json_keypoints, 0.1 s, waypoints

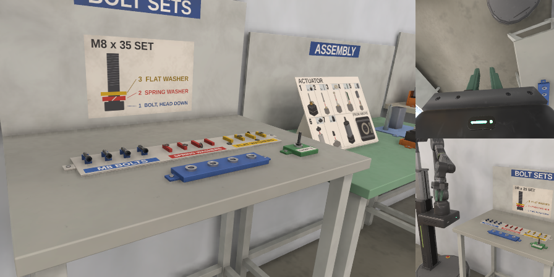R 292 -313 1121, -4 -20 -98, 43 88 -20, 22. Base. Camera 258 -590 1116, 68 68 -29, 72 -70 6
{"arm": {"points": [297.1, -288.5, 1238.4, 282.9, -331.2, 1125.2, 301.1, -294.0, 1116.8]}, "base": [0.0, 0.0, 0.000]}

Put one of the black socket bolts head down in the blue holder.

{"arm": {"points": [317.5, -266.0, 1229.3, 301.7, -311.2, 1117.2, 322.3, -275.5, 1107.9]}}
